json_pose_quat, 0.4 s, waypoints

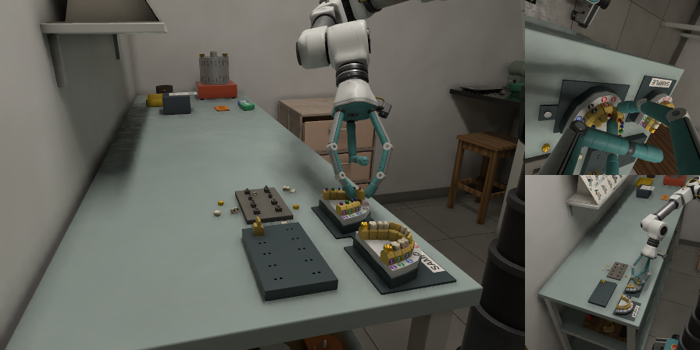R 348 -41 51, 11 56 -82, 16 80 57, 41, tips 0 53 154, 12 6 200, -12 7 200. Base. Camera 606 518 311, -15 -92 -36, -99 16 -1
{"arm": {"position": [0.348, -0.041, 0.051], "rotation": [0.027, 0.090, 0.949, 0.300], "gripper": 0.041, "thumb": [0.000, 0.053, 0.154], "index": [0.012, 0.006, 0.200], "middle": [-0.012, 0.007, 0.200]}, "base": [0.000, 0.000, 0.000]}

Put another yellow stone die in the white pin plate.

{"arm": {"position": [0.348, -0.042, 0.042], "gripper": 0.026, "thumb": [0.000, 0.054, 0.154], "index": [0.006, 0.005, 0.198], "middle": [-0.005, 0.006, 0.199]}}
